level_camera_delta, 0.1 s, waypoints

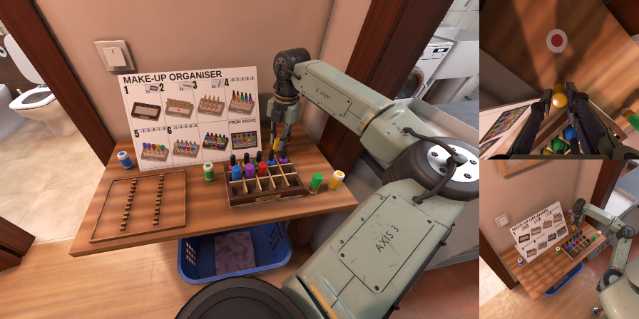R 130 406 508, 0 100 0, 78 0 -62, 24. Base. Camera 476, 0 70 72, 100 0 0

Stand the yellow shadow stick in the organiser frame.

R497475499500500500490 B500500500
